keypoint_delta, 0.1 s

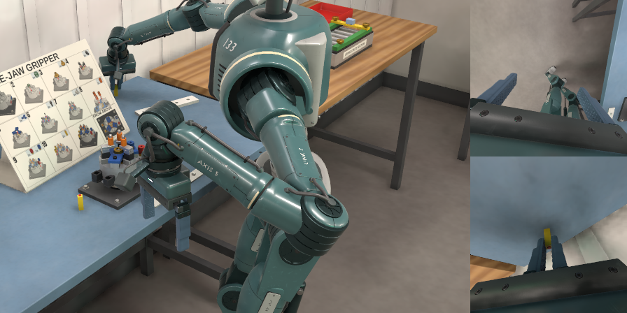R -373 905 2106, -16 91 38, -93 -1 -37, 11. L -106 707 1012, 1 100 1, -58 0 82, 110. Base. Camera 945, 1 48 88, 100 -3 0

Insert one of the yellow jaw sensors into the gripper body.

R500495500496500498504500502 B500500500
